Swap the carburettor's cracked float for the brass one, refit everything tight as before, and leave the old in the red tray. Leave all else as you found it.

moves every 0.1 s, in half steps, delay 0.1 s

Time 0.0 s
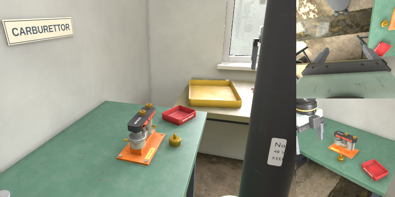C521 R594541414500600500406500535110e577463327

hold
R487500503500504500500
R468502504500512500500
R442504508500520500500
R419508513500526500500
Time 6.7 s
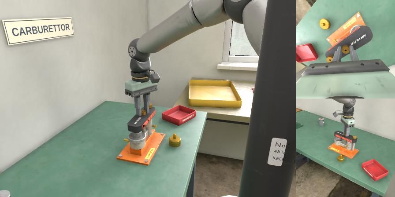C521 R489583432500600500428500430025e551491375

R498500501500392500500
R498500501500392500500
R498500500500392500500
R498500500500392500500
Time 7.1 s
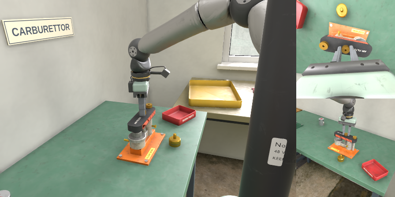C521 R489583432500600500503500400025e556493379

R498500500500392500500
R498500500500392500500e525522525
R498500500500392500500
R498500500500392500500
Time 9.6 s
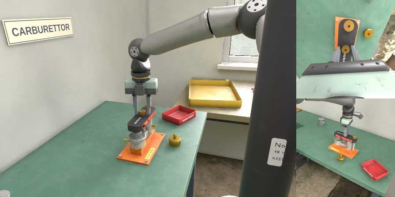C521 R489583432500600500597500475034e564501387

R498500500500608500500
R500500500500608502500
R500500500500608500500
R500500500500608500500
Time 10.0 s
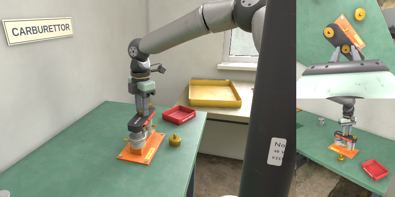C521 R489583432500600500555500417034e559496382

R500500500500608500500
R502498500500608500500
R500498500500606500500
R498500500500608500500e483492485
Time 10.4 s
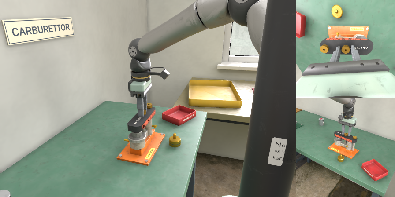C521 R489583432500600500465500406034e554492377

R500500500500608500500
R500500500500608502500
R500500498500608502500
R500500500498608500500
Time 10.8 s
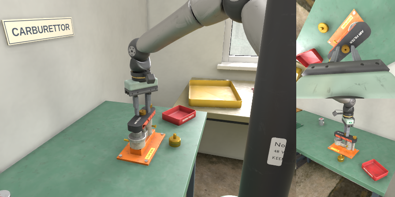C521 R489583432500600500407500463034e549490374

R500500500500606500500
R500500500500606500500
R500500500500608500500
R500500500500608500500
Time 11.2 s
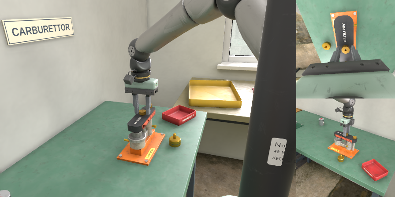C521 R489583432500600500406500533034e544488370

R500500498500608500500
R500500500500608500500
R498500501500608500500
R500500500500608500500
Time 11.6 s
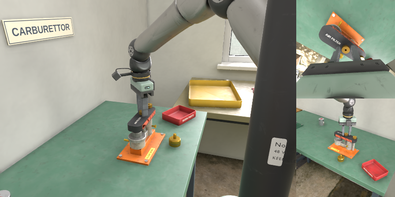C521 R489583432500600500472500596034e539488366

R500500500500606500500
R500500500500606500500
R500500500500600500500
R500500500500562500500
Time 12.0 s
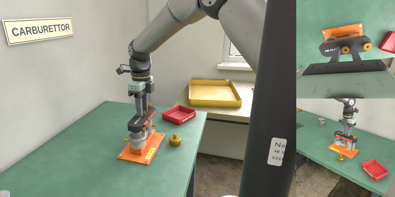C521 R489583432500600500552500586034e533488362

hold
R500500500500502500500
R500500500500500500466
hold
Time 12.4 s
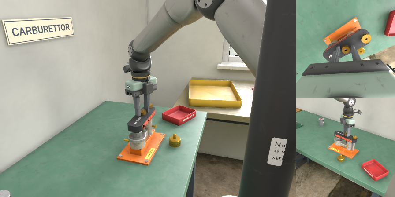C521 R489583432500600500573500568034e532488361

hold
hold
R500500500500492500500
R500500500500454500500
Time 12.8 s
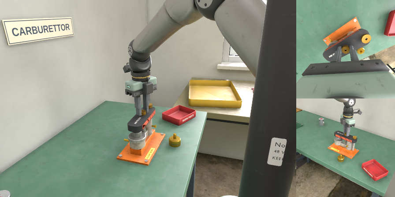C521 R489583432500600500573500569025e532488361

R500500500500412500500e525498517
R500500500500396500500
R500500500500394500500
R500500500500392500500
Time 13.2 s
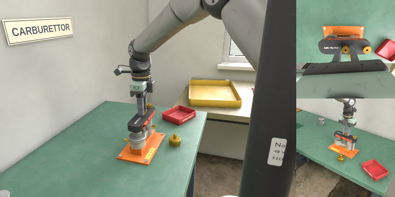C521 R489583432500600500516500599025e536488364

R500500500500392500500
R500500500500392500500
R500500500500392500500
R500500500500392500500
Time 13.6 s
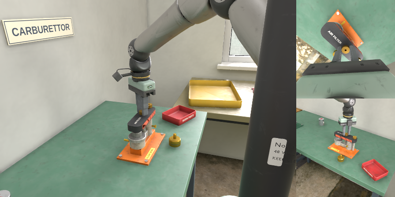C521 R489583432500600500438500578025e541488367

R500500502500392500500
R500500502500392500500
R500500502500392500500
R500500502500392500500
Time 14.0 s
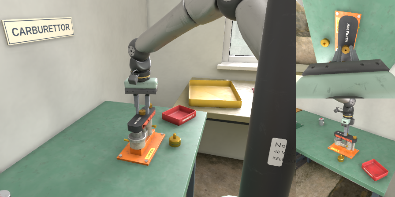C521 R489583432500600500400500506025e545489371

R500500502500392500500e530510522
R500500502500394500500
R500500502500392500500
R498500501500392502500
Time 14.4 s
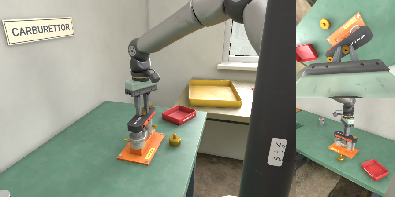C521 R489583432500600500428500430025e551491375

R498500501500392502500
R498500501500392500500
R498500501500392500500
R498500500500392502500
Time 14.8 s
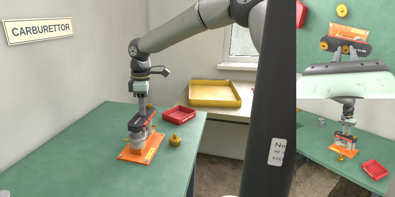C521 R489583432500600500493500400025e556493379

R498500500500392500500
R498500500500392500500
R498500500500392500500e525524525
R498500500500392500500
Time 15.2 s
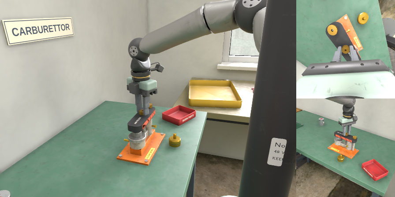C521 R489582432500600500577500436025e560497383

R498500500500392500500
R498500500500394500500
R498500500498394500500
R499500498498392500500
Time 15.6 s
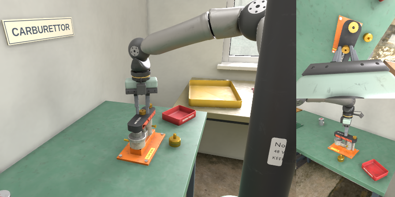C521 R489582432500600500599500513025e565502388

R500500498500400500500
R500500498500438500500
hold
hold
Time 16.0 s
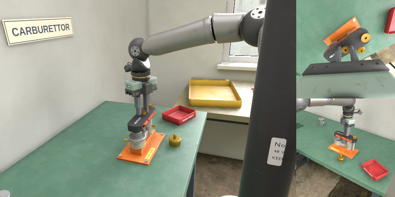C521 R489582432500600500575500566025e568506391

R500500500500500500500
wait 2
R500500500500500500510
R500500500500500500509
R500500500500508500500e501504502
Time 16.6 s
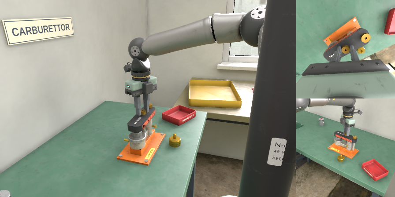C521 R489582432500600500575500566035e568506391

R500500500500546500500e497496497
R500500500500588500500
R500500498500606500500
R500500498498608500500
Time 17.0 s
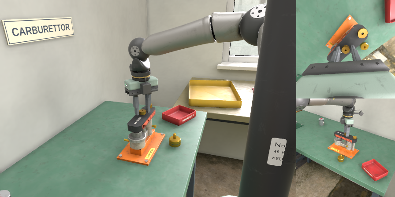C521 R489582432500600500593500536034e567505390

R500500500500608500500
R500500500500608500500
R500500500500606500500
R500500502500606500500e484484484
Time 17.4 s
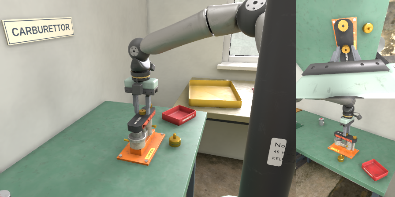C521 R489583432500600500589500455034e562499385

R500498500500608500500
R502500500500608500500
R498500500500608500500
R500500500500608500500
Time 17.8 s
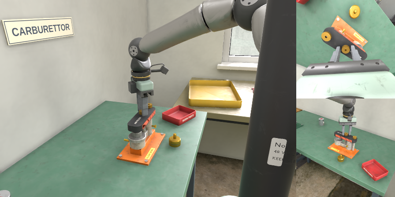C521 R489582432500600500527500404034e558495381

R500500500500608500500
R500500500500608500500
R500500500500608500500
R500498500500608500500
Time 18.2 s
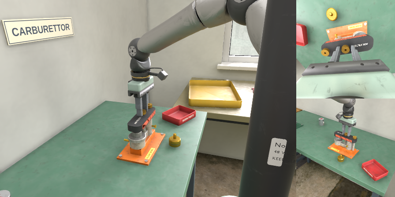C521 R489583432500600500447500415034e553492377

R500500500500608500500
R500500500500606500500
R500500500500606502500e484494488
R500500500500608502500
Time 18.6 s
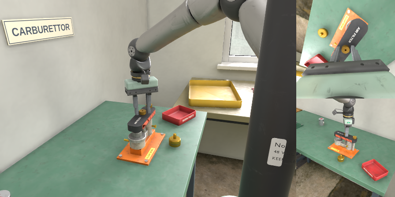C521 R489583432500600500402500482034e547489372

R502500500500608500500
R498500500500608500500
R500500500500608500500
R500500500500608500500
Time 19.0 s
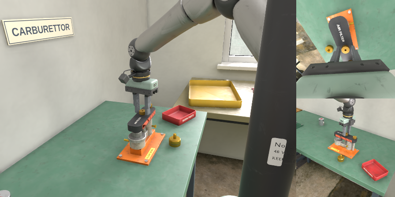C521 R489582432500600500421500561034e543488369

R500500500500608500500
R500500500500608500500
R500500500500606500500
R498500500500606500500
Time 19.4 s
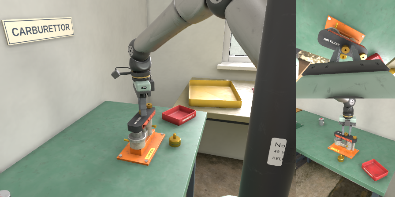C521 R489583432500600500482500598034e537488365

R500500500500608500500
R500500500500600500500
R500500498500562500500
R500500500500520500500
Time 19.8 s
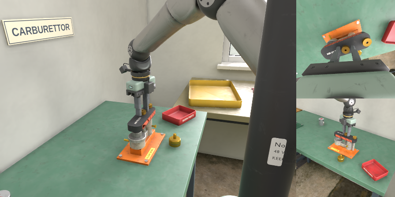C521 R489582432500600500560500580034e532488361

hold
R500500500500500500466
hold
hold
